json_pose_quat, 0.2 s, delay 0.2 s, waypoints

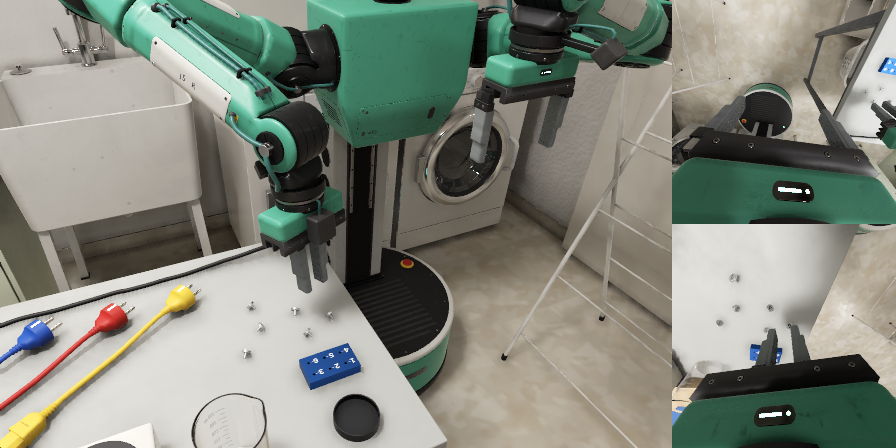R 546 -386 67, 12 6 -99, -39 92 0, 21. L 571 -91 227, 0 0 -100, 0 -100 0, 110. Camera 1023 -559 507, -75 33 -57, 40 92 0
{"right": {"position": [0.546, -0.386, 0.067], "rotation": [0.064, -0.196, 0.978, 0.015], "gripper": 0.021}, "left": {"position": [0.571, -0.091, 0.227], "rotation": [0.001, -1.000, 0.000, 0.001], "gripper": 0.110}}

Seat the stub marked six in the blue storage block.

{"right": {"position": [0.566, -0.369, 0.039], "rotation": [0.076, -0.213, 0.974, 0.019]}, "left": {"rotation": [0.000, -1.000, 0.000, 0.000]}}
